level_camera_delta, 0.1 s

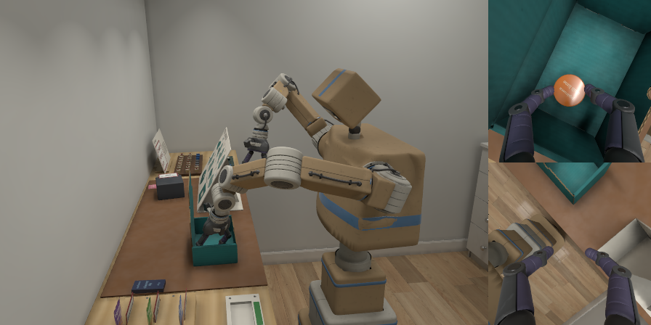R 25 505 1408, -16 97 -21, -77 1 64, 50, tips 0 -34 146, 0 33 147. L -126 663 1154, -22 92 32, 83 0 56, 45, tips 0 31 146, 0 -31 146. Base. Camera 693, -1 30 95, 100 3 0

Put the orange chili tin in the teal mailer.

R500500500500500500501t500500500 L500504500500500500485t500486497i500521495 B500500500
